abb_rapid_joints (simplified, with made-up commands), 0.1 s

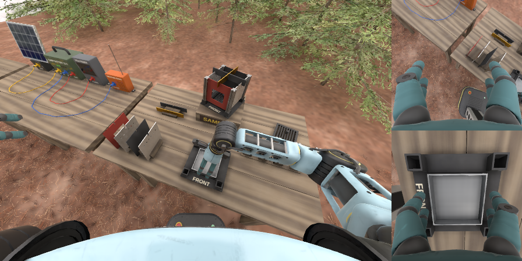R joints 49 36 -73 120 -124 88 -84, 366 -51 52, 6 16 -99, 94 -34 0, 112, tips 19 -64 131, 19 67 131, -19 68 130, -19 -65 131. L joints 105 131 -54 141 -75 94 -59, 271 441 381, 58 14 -80, 32 -95 6, 112, tips 19 66 131, 19 -66 131, -19 -66 131, -19 66 131. Torso joints 705. Base. Camera 126 2 596, 60 0 -80, 1 -100 0
T_ROB_R: MoveAbsJ [49.3,36.2,-73.0,119.5,-123.5,87.7,-83.8], v10, fine, tool0;
T_ROB_R: g_MoveTo 111.7;
T_ROB_R: Set_thumb [18.6,-64.4,131.1];
T_ROB_R: Set_index [18.6,66.5,130.6];
T_ROB_R: Set_middle [-18.6,67.6,130.3];
T_ROB_R: Set_ring [-18.6,-65.2,131.2];
T_ROB_L: MoveAbsJ [105.0,130.5,-54.4,140.6,-74.6,93.8,-59.1], v10, fine, tool0;
T_ROB_L: g_MoveTo 111.7;
T_ROB_L: Set_thumb [18.6,66.1,131.0];
T_ROB_L: Set_index [18.6,-66.2,131.0];
T_ROB_L: Set_middle [-18.6,-66.2,131.0];
T_ROB_L: Set_ring [-18.6,66.2,131.0];
Set_torso [704.6];
Set_base [0.0,0.0,0.0];

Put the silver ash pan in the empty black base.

T_ROB_R: MoveAbsJ [50.4,36.0,-72.1,120.3,-122.0,89.1,-83.3], v80, fine, tool0;
T_ROB_R: Set_thumb [18.6,-76.8,124.8];
T_ROB_R: Set_index [18.6,75.7,124.9];
T_ROB_R: Set_middle [-18.6,76.7,124.9];
T_ROB_R: Set_ring [-18.6,-76.8,124.7];
